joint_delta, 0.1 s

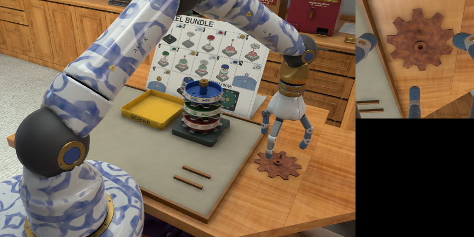R joints 6 48 -28 81 25 58 81, 561 -213 67, -1 1 -100, -50 -86 0, 106, tips 0 -61 147, 53 31 147, -53 30 147. Torso joints 563. Base. Camera -165 -411 572, 69 50 -53, 59 -80 1

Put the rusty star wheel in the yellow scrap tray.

R498501501510503484497501t500500500i499500500m500500500 B500500500
